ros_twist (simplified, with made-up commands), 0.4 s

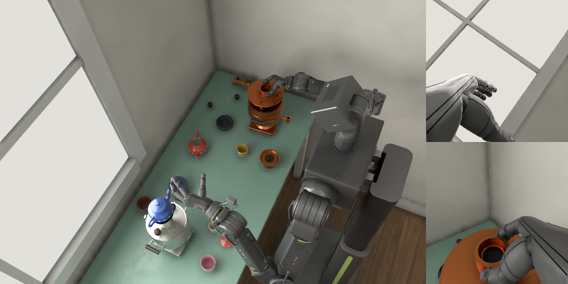R 467 -390 268, 53 37 -76, 56 -83 0, 49, tips 12 10 104, 19 73 107, 5 71 105, -9 36 47, -18 35 43. L 453 277 584, 68 -73 2, -70 -65 -30, 81, tips 13 10 103, 18 -89 104, 3 -90 105, -11 -90 102, -24 -88 86. Base. Camera 15 738 1748, 31 -44 -84, -89 -45 -9

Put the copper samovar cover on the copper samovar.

right_twist: {linear: {x: 0.000, y: -0.001, z: -0.024}, angular: {x: 0.00, y: 0.00, z: 0.00}}
right_gripper: {position: 0.034}
right_thumb: {thumb_x: 0.000, thumb_y: 0.000, thumb_z: 0.000}
right_index: {index_x: 0.000, index_y: 0.000, index_z: 0.000}
right_middle: {middle_x: 0.000, middle_y: 0.000, middle_z: 0.000}
right_ring: {ring_x: 0.000, ring_y: 0.000, ring_z: 0.000}
right_little: {little_x: 0.000, little_y: 0.000, little_z: 0.000}
left_twist: {linear: {x: 0.000, y: 0.001, z: 0.000}, angular: {x: 0.00, y: 0.00, z: 0.00}}
left_gripper: {position: 0.081}
left_thumb: {thumb_x: 0.000, thumb_y: 0.000, thumb_z: 0.000}
left_index: {index_x: 0.000, index_y: 0.000, index_z: 0.000}
left_middle: {middle_x: 0.000, middle_y: 0.000, middle_z: 0.000}
left_ring: {ring_x: 0.000, ring_y: 0.000, ring_z: 0.000}
left_little: {little_x: 0.000, little_y: 0.000, little_z: 0.000}
cmd_vel: {linear: {x: 0.000, y: 0.000}, angular: {z: 0.000}}
